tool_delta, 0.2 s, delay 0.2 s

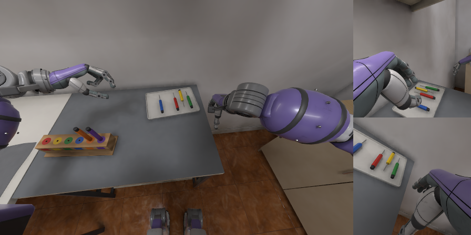R 158 403 304, 0 100 0, 0 0 100, 96, tips 15 -12 123, 21 106 124, 4 106 125, -13 107 122. L -236 274 313, 66 75 4, -44 43 -78, 28, tips 15 -25 125, 24 -67 125, 6 -68 126, -10 -40 66. Base. Head 0 54. Camera 1319, 0 81 58, 100 0 0

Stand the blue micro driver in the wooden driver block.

R500500500500500500500 L502466523479487523499t500499500i500501500m500500500r500500499 B500500500
